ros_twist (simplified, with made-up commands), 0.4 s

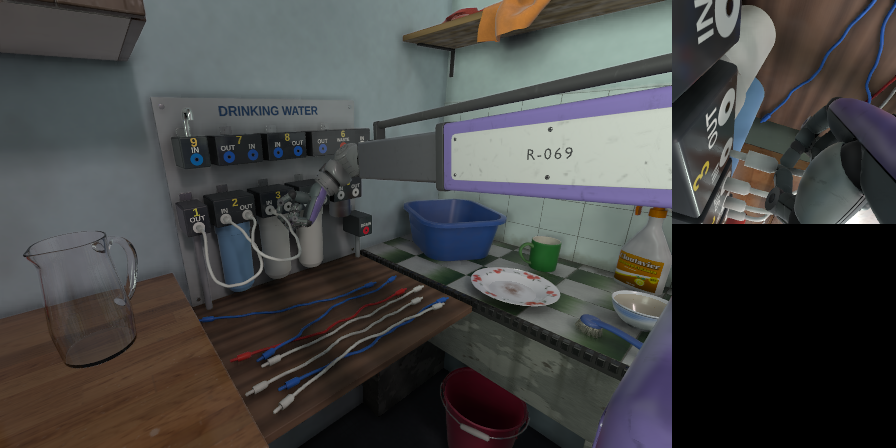R 815 55 252, 40 92 -5, -12 0 -99, 0, tips 18 39 104, 19 56 104, 7 32 70, -8 28 63, -17 31 56. Base. Camera 128 370 462, 77 -56 -31, -60 -80 -3

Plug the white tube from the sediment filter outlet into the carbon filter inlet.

twist: {linear: {x: 0.034, y: 0.000, z: 0.001}, angular: {x: 0.00, y: 0.00, z: 0.00}}
gripper: {position: 0.000}
thumb: {thumb_x: 0.000, thumb_y: 0.000, thumb_z: 0.000}
index: {index_x: 0.000, index_y: 0.000, index_z: 0.000}
middle: {middle_x: 0.000, middle_y: 0.000, middle_z: 0.000}
ring: {ring_x: 0.000, ring_y: 0.000, ring_z: 0.000}
little: {little_x: 0.000, little_y: 0.000, little_z: 0.000}
cmd_vel: {linear: {x: 0.000, y: 0.000}, angular: {z: 0.000}}
